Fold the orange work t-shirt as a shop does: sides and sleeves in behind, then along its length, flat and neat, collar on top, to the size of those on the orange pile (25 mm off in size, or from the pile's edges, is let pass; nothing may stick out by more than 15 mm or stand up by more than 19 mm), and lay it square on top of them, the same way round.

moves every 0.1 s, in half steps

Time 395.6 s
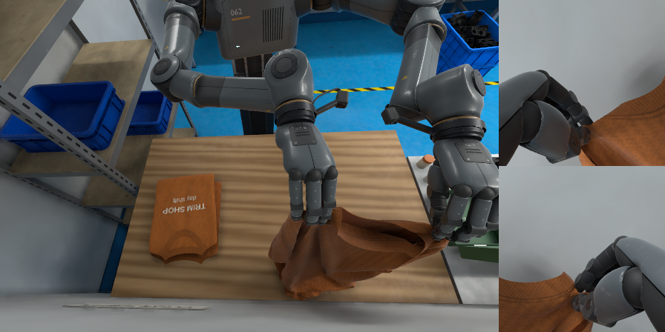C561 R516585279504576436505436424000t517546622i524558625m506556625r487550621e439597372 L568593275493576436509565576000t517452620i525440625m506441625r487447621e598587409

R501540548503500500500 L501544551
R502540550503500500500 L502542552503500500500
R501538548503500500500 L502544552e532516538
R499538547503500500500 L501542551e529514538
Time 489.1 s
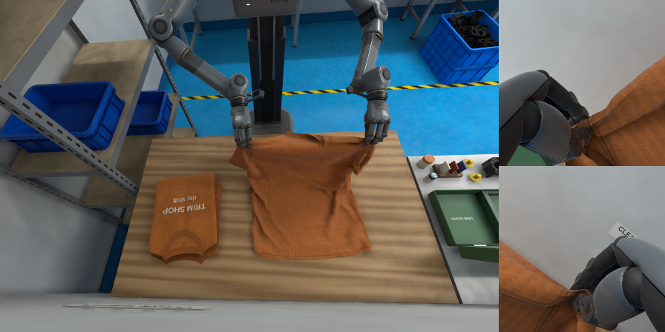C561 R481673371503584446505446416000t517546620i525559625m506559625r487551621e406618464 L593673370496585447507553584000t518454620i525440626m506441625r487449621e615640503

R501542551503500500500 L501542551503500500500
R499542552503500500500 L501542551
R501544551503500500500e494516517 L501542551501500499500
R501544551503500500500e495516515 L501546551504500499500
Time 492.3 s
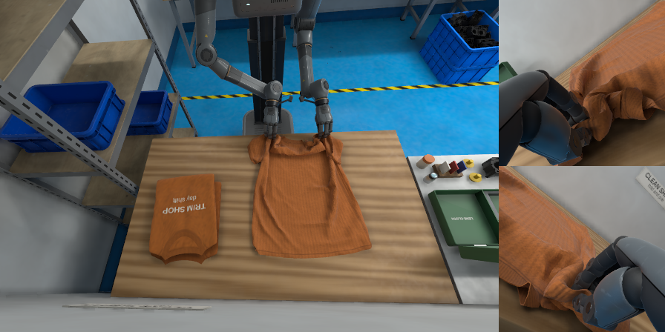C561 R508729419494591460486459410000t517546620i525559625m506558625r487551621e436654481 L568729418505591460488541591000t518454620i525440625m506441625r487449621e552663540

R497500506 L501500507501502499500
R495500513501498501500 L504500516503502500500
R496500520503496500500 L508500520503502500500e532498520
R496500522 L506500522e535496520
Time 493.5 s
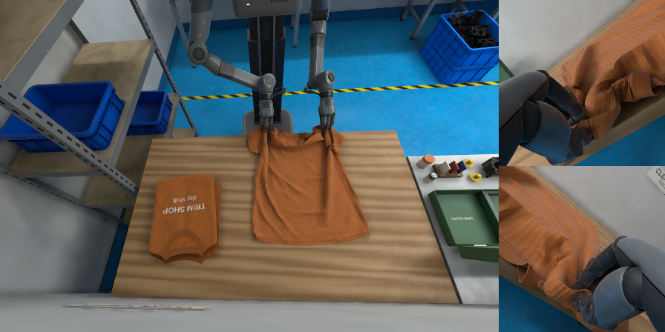C561 R503730434497594466493466406000t517546620i525559625m506558625r487551621e427654485 L573730433502594466495534594000t518454620i525440625m506441625r487449621e570658552

R488506522504496499500 L512506522504504502500
R489504518504496499500 L511506517504504502500
R491504517506496500500 L509506516
R492504512 L507504513503502500500
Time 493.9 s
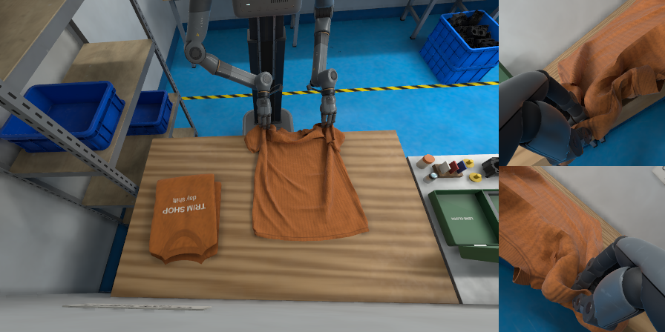C561 R501732438498595469496469405000t517546620i525559625m506558625r487551621e423653485 L575732437501595469497531595000t518454620i525440625m506441625r487449621e576656554

R497504508 L502502509
hold
R500500500
hold
hold
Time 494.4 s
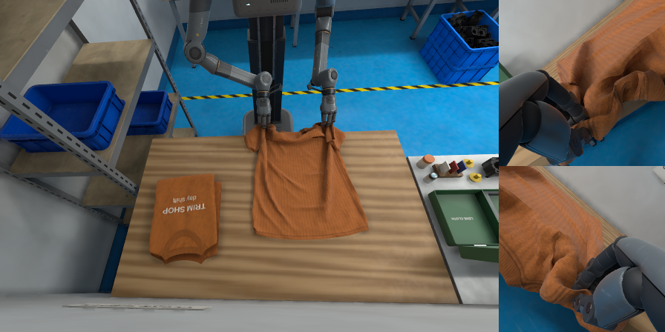C561 R500732438498595469496469405000t517546620i525559625m506558625r487551621e423653486 L575732438501595469498531595000t518454620i525440625m506441625r487449621e577656555

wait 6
Rt505527485i498476489m500488494r500501500 Lt504474485i498525489m500513494r500499500
Rt503513494i499485494m500493496r500504500 Lt502488495i499516494m500508497r500496501
Rt501491502i500501499m500503499r499512500 Lt500510502i500500498m500497499r499488501
Rt500480503i501509499m500510499r499516500 Lt499520503i501492499m500490499r499484500
Rt500477503i501511499m500511500r499512500 Lt499523503i501490499m500489499
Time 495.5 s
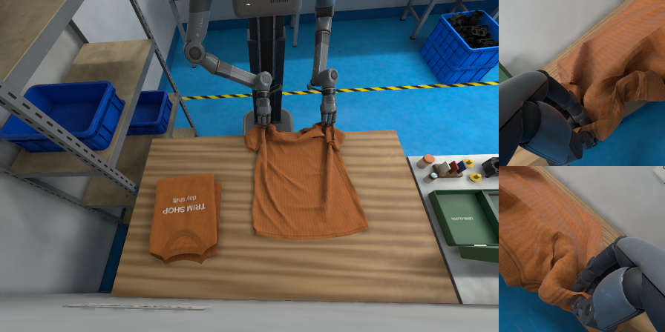C561 R500732438498595469496469405007t517538622i525561624m506562624r486562621e423653486 L575732438501595469498531595006t518462622i525440624m506438624r486439621e577656555

Rt500484502i501509500m500508501r499507500 Lt499515502m500492500
Rt500495500i500503500m500502500r500502500 Lt500505500i500497500m500498500
R500498500t500499500i500501500m500501500r500503500 L500498500t500501500i500498500m500499500r500497500
R499486501501500499500 L501488501501500499500r500498500
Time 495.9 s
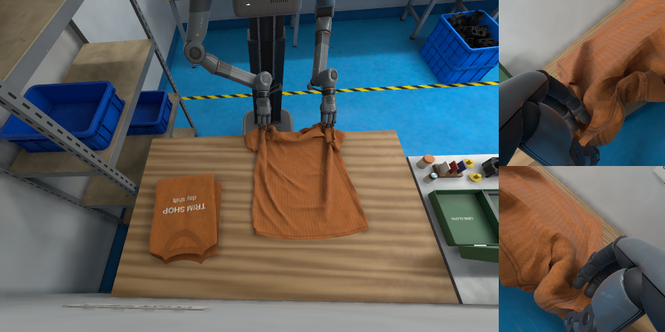C561 R500732438498595469496469405029t517524623i526569624m506569624r486568621e423653486 L575732438501595469498531595028t517476623i526431624m506431624r486432621e577656555

R497474503504500499500t500498500i500503500m500503500r500503500 L503476503503500500500t500503500i500497500m500497500r500496500
R497466503506500500500t500498500r500503500 L503468503506498500500
R497462503506502500500t500497500i500503500m500503500 L501466501506498500500t500503500i500497500m500497500r500497500
R494464500506502500500t500497500i500503500m500503500r500503500e485486492 L503466500506500500500t500502500m500497500r500498500
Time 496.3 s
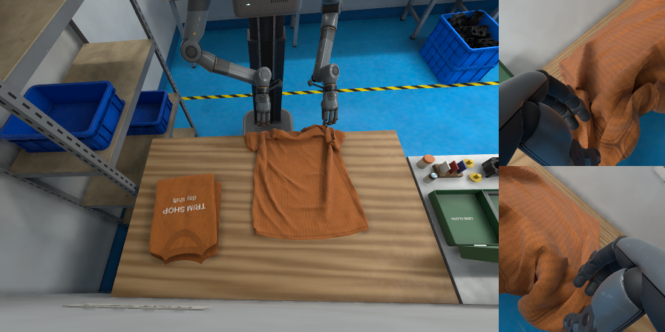C561 R500725439499596473495473404034t517522623i526572624m506572624r485572621e419651485 L576725438501596472497528596034t517479623i526428624m506428624r485428621e586652556

R493468498507502499500t500497500e483486491 L506468500507498502500t500502500i500498500r500498500
R492476497507502499500r500502500e485488495 L509474498508498500500e539484492
R489482494508502500500i500501500m500501500 L509480495508498500500t500502500i500498500m500499500r500498500e533488486
R485484487508502500500t500499500m500501500r500501500 L509484489508498500500r500499500e536488478
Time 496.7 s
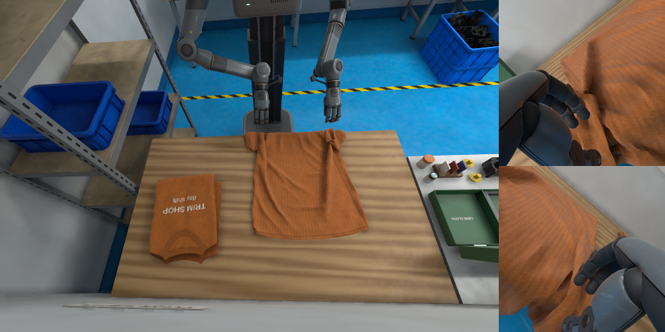C561 R498719439499598478493478403039t517519623i526574624m506574624r485575621e416648484 L577719438501597478495522597038t517480623i526426624m506426624r485425621e595649554

R481486482508504500500t500499500i500501500m500501500r500501500 L512486484508498500500m500499500r500499500e539490472
R477486475510504499500 L517486477508496500500e538492465
R474488469510504499500t500499500m500501500 L520488471510496499500t500501500m500499500r500499500e537492461
R472490463508504500500 L520488465510498499500
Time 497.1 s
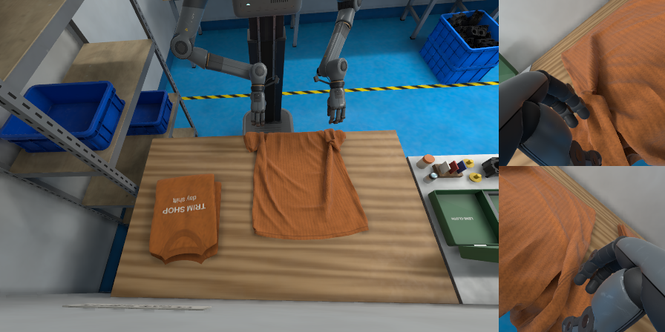C561 R493716434499599485491485402041t517518623i526575624m506575624r485576621e412644482 L581717433501599484493516599040t517481623i526425624m506425624r485424621e603647546

R471492459507504499500 L522490461510496502500
R468494459509504498500 L522492458510496502500
R466494457507504499500i500501500r500501500 L522494458508496500500i500499500
R468494456507504499500e486476485 L522496458507496499500
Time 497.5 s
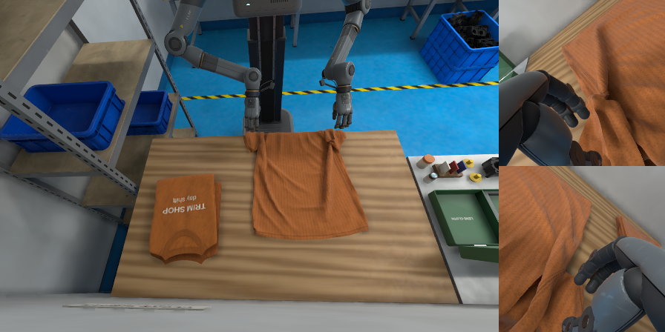C561 R486715425499600491487491401041t517518623i526575624m506576625r485576621e408640481 L586715424501600491490509599041t517482623i526425624m506424624r485424621e609646535

R471498459507502499500e489476483 L522498461507498502500
R473498462506502500500 L519498464507498502500
R476498468506502500500 L515498470506498500500
R484500482503502500500 L509500483
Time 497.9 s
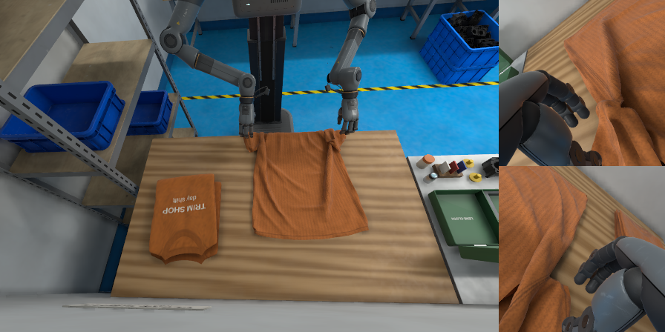C561 R480714417500600497486497401042t517518623i526576624m506576625r485576621e406636478 L590714417500600497488503599041t517482623i526424624m506424624r485424621e612645526

hold
hold
hold
hold
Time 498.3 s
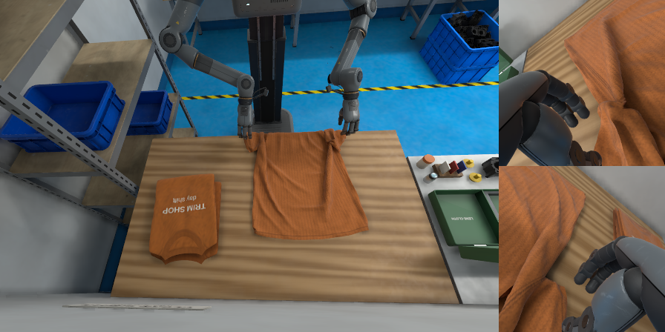C561 R479714416500600496485496401042t517518623i526576624m506576625r485576621e406636478 L590714416500600497488503599041t517482623i526424624m506424624r485424621e612645526

hold
R499500499500508500500 L503500497500492500500
R496502496500516500500 L507502496500486500500
R495504494501520501500 L509504495503482500500
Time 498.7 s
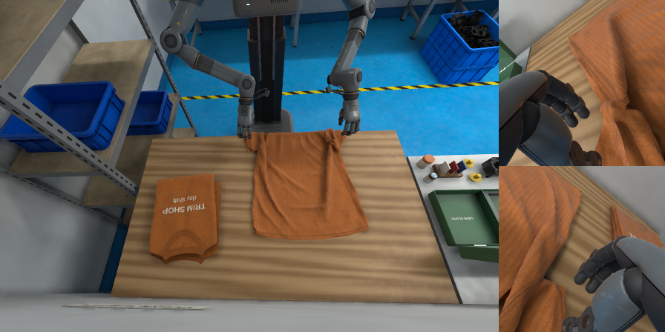C561 R479714415500600496479496402042t517518623i526576624m506576625r485576621e407637478 L591715416500600497482503598041t517482623i526424624m506424624r485424621e610646526

R492504494503522500500 L507504493503480500500
R492504491501524499500 L507506493503478500500
R492506491501526499500 L509508495503476500500
R493508493503528500500e522512494 L510508493500476500500
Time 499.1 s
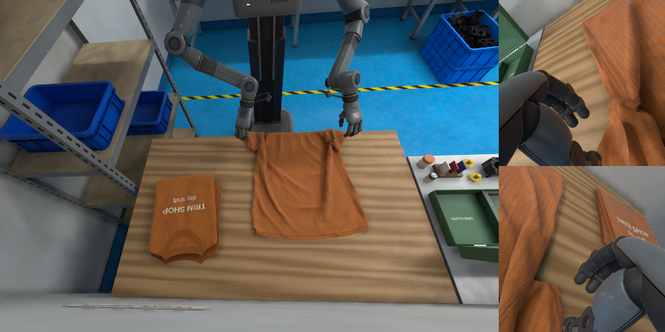C561 R478716414500600498462498408042t517518623i526576624m506576625r485576621e410640478 L593716414500600499466501594041t516482623i526424624m506424624r485424621e606651524

R492510494503528500500 L507510493500476500500
R492512491503528500500 L509512495503474500500
R493514493501528499500r500499500 L509514495504474502500e481514482
R493514495501528499500i500499500 L506514495504476502500i500501500
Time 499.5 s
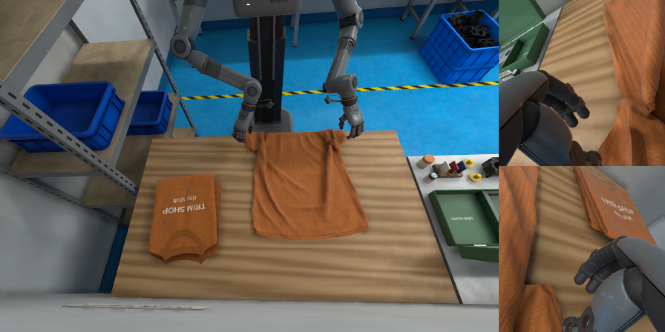C561 R476718412500600500443501418042t517518623i526576624m506576625r485576621e415643477 L595719413500600500449499586041t517482623i526424624m506424624r485424621e601654522

R495516494501526499500 L504516496503476500500i500499500r500501500
R496518496501526499500 L504516496501476501500t501496500i500501500m500501500
R496516498501526499500t500501500m500499500 L503516497501478501500t500499500
R499516499501522499500t500504500i500499500 L501516499503480500500t500496500i500502500
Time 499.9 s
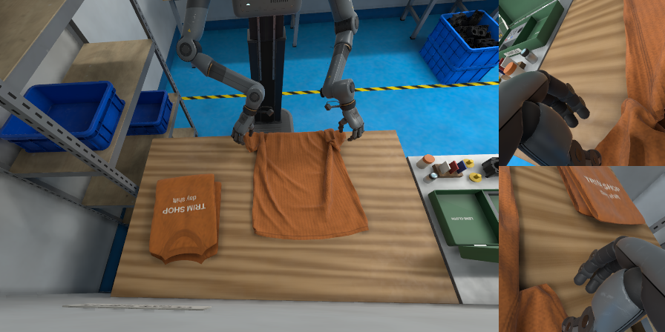C561 R475722411502600501429502430041t517518623i526575624m506576625r485576621e421647478 L596722412498600502436498576039t517481623i526424624m506425624r485425621e596657518

R499516499503520497500t500501500r500499500 L501516499503480503500t500501500
R499518499503520497500e520506495 L501518499503482503500
R500520500501518499500i500501500 L500520500501484501500t500501500i500499500r500501500
R500520500501516499500i500500501m500499500 L500520500501486501500i500500501
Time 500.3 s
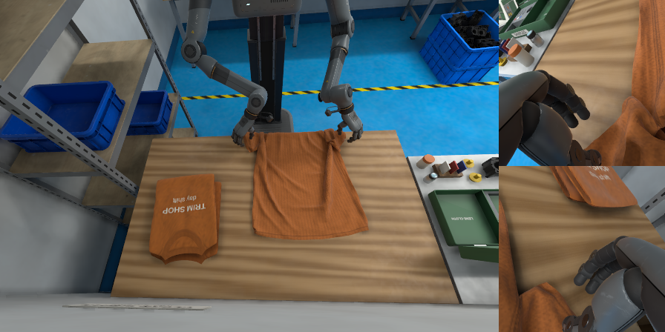C561 R475726411504600503418505443039t517519623i526575624m506575624r485575621e425649478 L596726412496600503424495565039t517481623i526426624m506425624r485425621e591659515

R500520500501514499500i500501500m500500501 L500518500501488501500t500501500i500499500
R500518500501510499500t501504500i500498500m500499500 L500516500503490500500t500496500i500502500m500501500
R500514500500508497500t501500500i500499500 L499514501501490501500t500500501i500501500
R499508501
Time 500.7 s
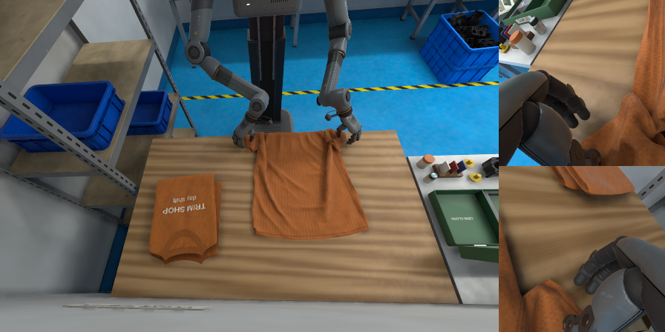C561 R475730411505600504414507450037t517521623i526574624m506574625r485575621e429651478 L596730412495600504420493559037t517479623i526426625m506426624r485426621e588661513

R500502503500502500500t500498500 L500502500t500502500
hold
hold
R499500499
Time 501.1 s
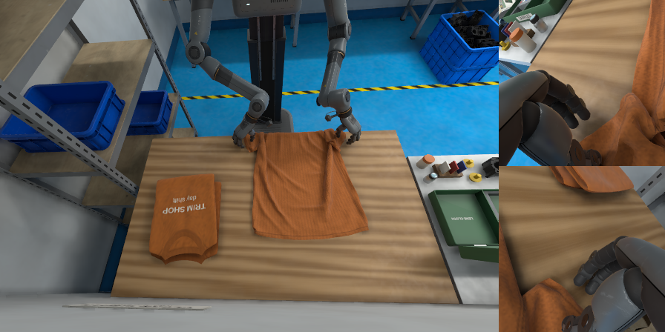C561 R475730411506600503413507451039t517519623i526574625m506574625r485575621e429651478 L596730412494600504419493558038t517481624i526426625m506426624r485426621e588661513

R499504499 L500502500
R499506499 L501506501
R499506499 L500508500
R500506500 L500506500501502501500
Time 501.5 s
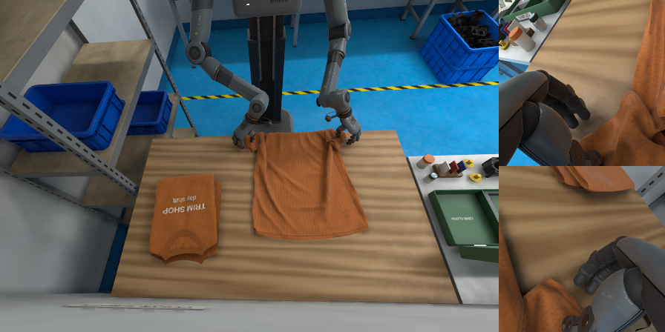C561 R474731411506600503413507451039t517519623i526574625m506574625r485575621e429651478 L596732413494600504419493558038t517481624i526426625m506426624r485426621e588661513

R500506500 L500504500
R500506500 L500504500500500500500
hold
hold
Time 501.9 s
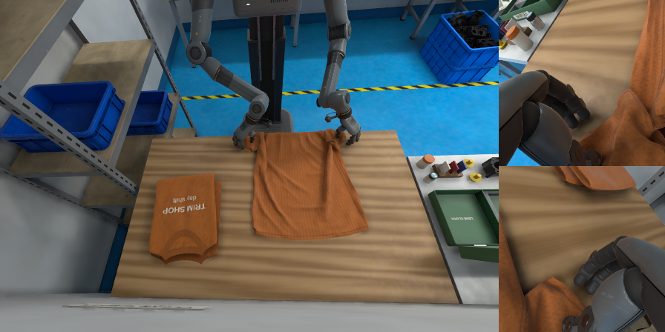C561 R474732411506600503413507451039t517519623i526574625m506574625r485575621e430651478 L596732412494600504419493558038t517481624i526426625m506426624r485426621e588661513

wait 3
L500502500
R500502500 L499504501
R500506500 L499504501
R501506501 L500506500
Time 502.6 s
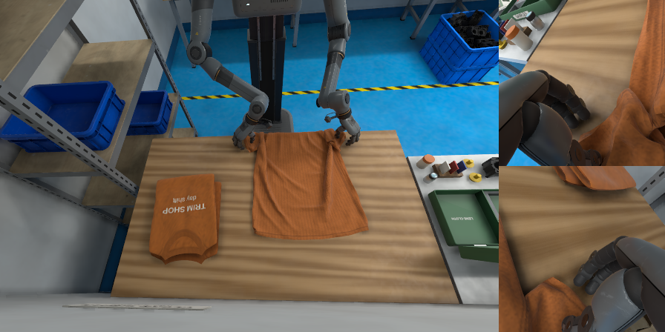C561 R474733411506600503413507451038t517519623i526574625m506574625r485575621e430651478 L596733413494600504419493558038t517481624i526426625m506426624r485426621e588661513

R501506501 L500506500
hold
L499506501
hold
Li500499500
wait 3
Rt500502500i500499500r500495500 L499506501501500499500t500498500i500501500r500504500
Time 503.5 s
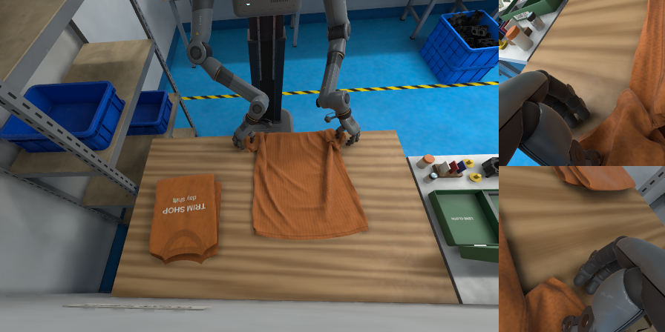C561 R474733411506600503413506451038t517519623i526574625m506574625r485575621e430651478 L596733412495600504419493558038t517481624i526426624m506426624r485426621e588661513

R504504502503500500500t500508499i500496500m500498500r501494500 L497506503t501492499i500504500m500502500r500505500
Rt501516497i499491499m500495499 L497504503501500499500t501483497i499508499m500504499
R506504503t502525493i499485497m500492498r500497500 L496506504t502474493i499515497m500507498r500503500
R507504505t502523493i499485496m500491498r500496500 Lt502477492i499515496m500508498r500504500
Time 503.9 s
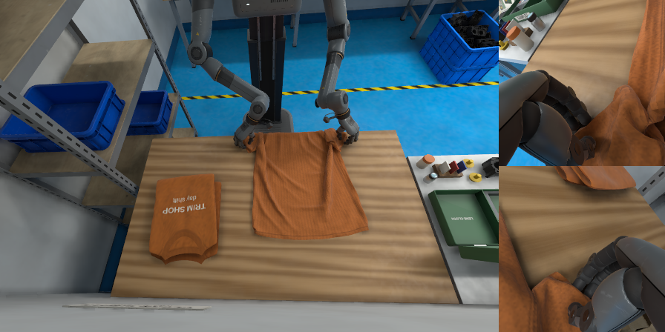C561 R475733411505600504413506451010t518539619i525562623m506568623r486568621e431651478 L596734413496600504419494558009t518460619i525437623m506432623r485431621e587661513

Rt501511497i499492498r500495500 L496502504501500501500t502485495m500507499r500505500
R503502503t500504500i500495500m500495500r501494500 L496500504t501493498i500506499m500506500r500505500
R503504503501500499500t499499501i500497500r500495500 L497502503501500501500t500498500i500504500r500504500
R506506503r500496500 L496504501t500497500i500506499m500503500r500504500
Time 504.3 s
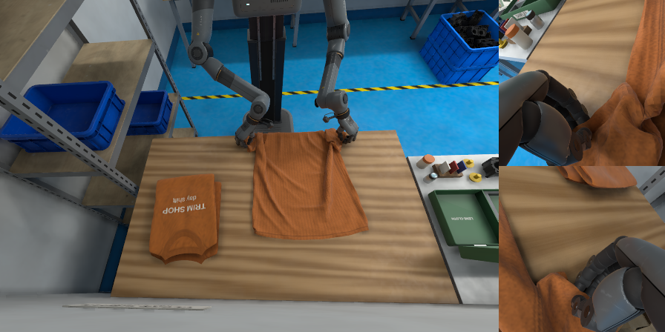C561 R476734412506600504413507451001t518543619i525559623m506562623r486562621e431652478 L595734414495600504419493558000t518455618i525440623m506438623r486437621e587661513

Rt499497502i500498500m500498501r500496500 L494506503501500501500t500500501i500504499r500504500
R506506503501500499500 Lr500504500
R506506503r500498500 L496508504501500501500t500501501i500504500m500501501
R507506505t501507498i500495499m500497499r500498500 L496506504t501494498i499507499m500503500r500502500
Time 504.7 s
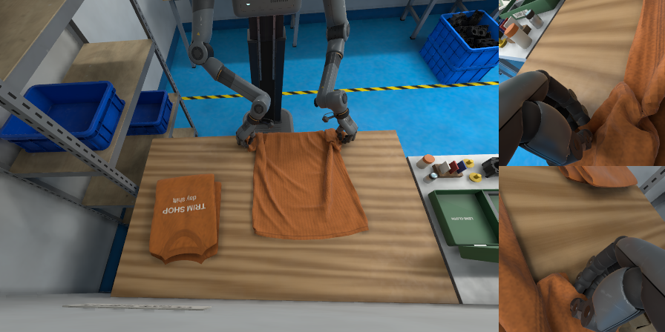C561 R477734412506600504413507451002t517541621i524558623m506560623r486558621e432652478 L594734414494600504419493558000t518457620i525441623m506440623r486441621e587661513

R507504505503500497500i500495499m500497499r500498500 L494506505t501491496i499508498m500504499
Rt502515494i499490497m500495498r500498500 L496506504503500503500t502482492i499513495m500506498r500502500
R504506504t502516493i499489496m500494498r500498500 L496506504t502483492r500502500
Rt504526486i499483493m500491497 L496506504t504476487i499518493m500507498r500502500
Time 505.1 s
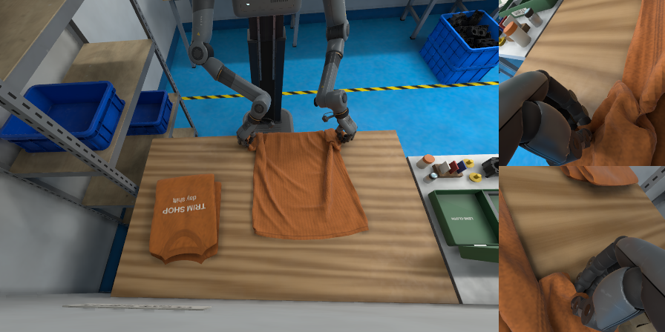C561 R477733413507600504413508452000t518543620i524557623m506557623r487556621e432652478 L593734414493600505419492558000t517455620i525441623m506443622r487443621e587661514

R507506505i499482492r500498500 L494508505t504475486i498519492m500507497r500502500
Rt504528484i498480491m500491496 Lt504474485i498521491m500508497
R504506504t505528484i498479491r500498500 L496506504t505473485r500502500
Rm500491496 Lt505473484i498522490m500509496
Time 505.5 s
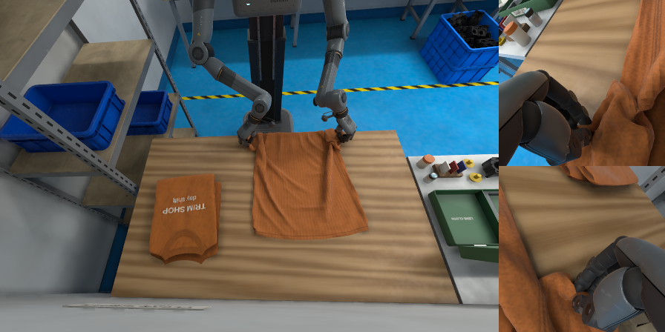C561 R478733413507600504413508452000t517545620i524558624m506556623r487554621e432652478 L593733415493600505419492558000t517454620i525442624m506444623r487445621e586661514

R503506503503500497500t505528483i498478490m500490496r500498500 Lr500502500
R506506503 L498508504t505473484m500510496
R506506503501498499500i498477490 L497506506
Rt505529483 Li498523490
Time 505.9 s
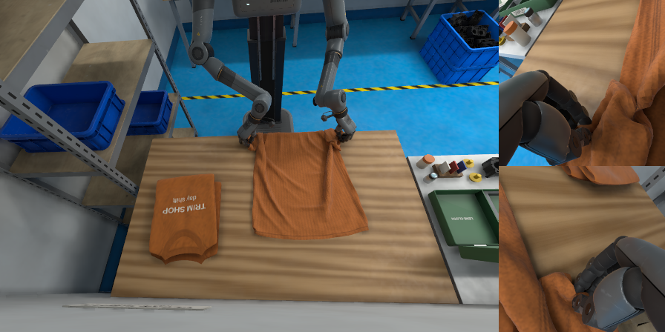C561 R478733413508600505413509451000t517545620i524557624m506556623r487552621e432652479 L592733415493600505419492558000t517454620i525442624m506444623r487447621e586662515

R503504503m500490495 L497506503t505472483
Ri498477489m500489495r500499500 L499508501503500500500
R503506503t505530483 Lr500501500
hold
Rr500499500
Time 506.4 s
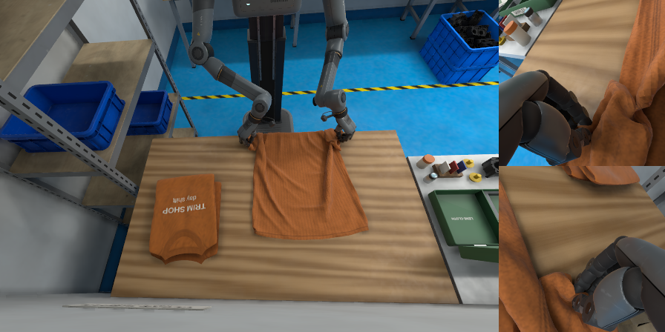C561 R479733413508600505413509451000t517545621i524557624m506556624r487551621e432652479 L592733415493600505419492558000t517454620i524442624m506444623r487448621e586662514

Ri498476489m500488495 Lm500510495
Rt506530482
R500502500r500499500 L500504503
R497496500500500500500t506531481m500488494 L501498501
R496490498i498475488 L507490499500500500500t505471483
R492484497500500503500 L510482496499500499500
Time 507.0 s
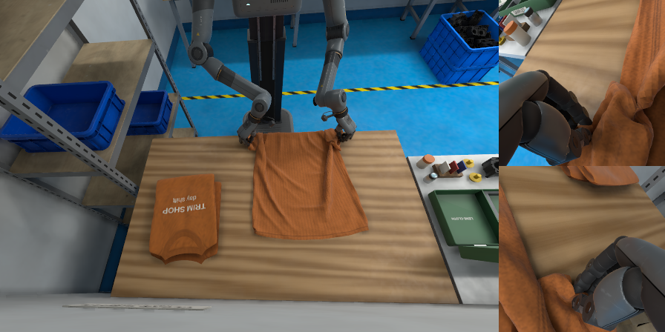C561 R478732413508600505413509451000t517545621i524557625m506555624r487550621e431652479 L593733415493600506419491558000t517454620i524442624m506444623r487448621e587662515

R489482497 L510480496i498523489
R487482495499500501500 L512482495
R486482494m500488494 L516484491r500501500
R482482492 L520482490
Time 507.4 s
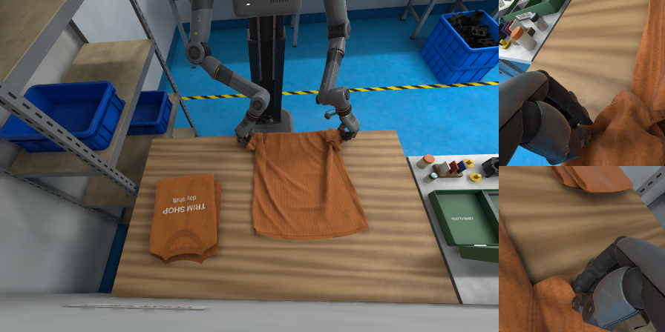C561 R476729412507600504413508451000t517545621i524557625m506555624r487550621e428651479 L595729414494600505419492558000t517454620i524442624m506444623r487448621e588661515

R478482491 L523482490499502499500
R475482490500498500500 L526482490
R474482489 L529484487500500500500
R474484489500498500500 L532484484
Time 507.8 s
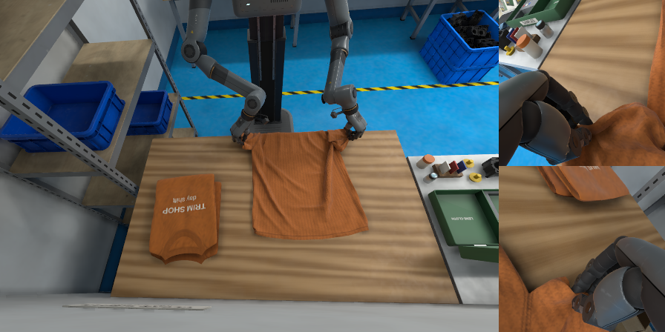C561 R471725410507600504414508450000t517545621i524557625m506555624r487550621e424649479 L600725412494600505419492559000t517454620i524442624m506444623r487449621e590660513

R474488486501496501500 L532488484
R474492486e480486493 L530490483
R475496485500498500500 L528496483
R475498485 L526498481
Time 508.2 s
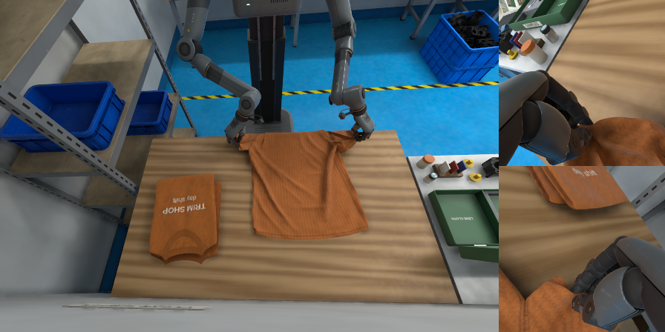C561 R465722407506600504415507449000t517545621i524557625m506555624r487550621e420647478 L607723408494600505419492558000t517454620i524442624m506444623r487449621e593658510

R477500486500496500500 L526498481
R478502485 L525502483
R479502484500496500500 L522502480
R481502482 L521502478
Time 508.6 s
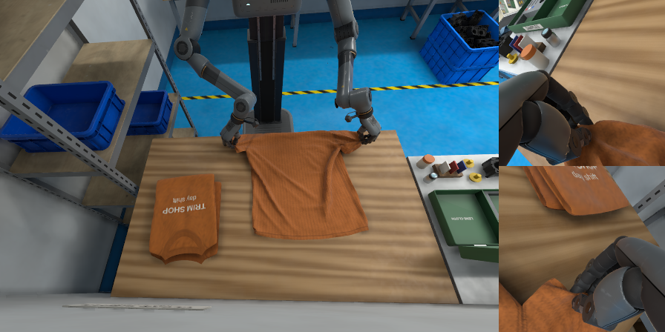C561 R460722404506600505416507446000t517545621i524557625m506555624r487550621e418646478 L613723404494600505419492558000t517454620i524442624m506444623r487449621e594657505

R482504484500498500500 L519502480
R484504485500498500500 L518504484
R486504485499498499500 L515504484
R488504487497498500500 L513506485
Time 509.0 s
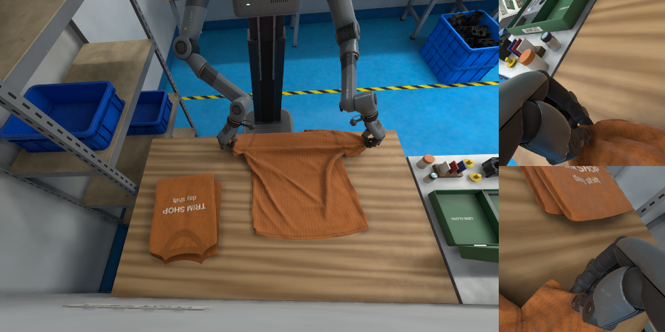C561 R456723400506600505417508445000t517545621i524557625m506555624r487550621e417645477 L617723399494600505419492558000t517454620i524442624m506444623r487449621e594656501

R490504493499498501500 L509504489
R494502497
hold
hold
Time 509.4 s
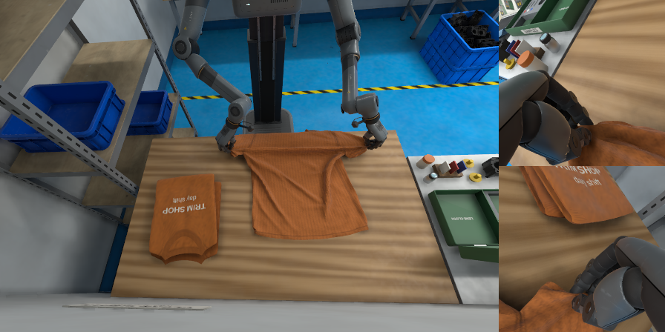C561 R455724399506600504417507444000t517545621i524557625m506555624r487550621e417645477 L618724398494600505419492558000t517454620i524442624m506444623r487449621e594655499

R500500500 L500500500
hold
hold
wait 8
R500500494 L500500494499500499500
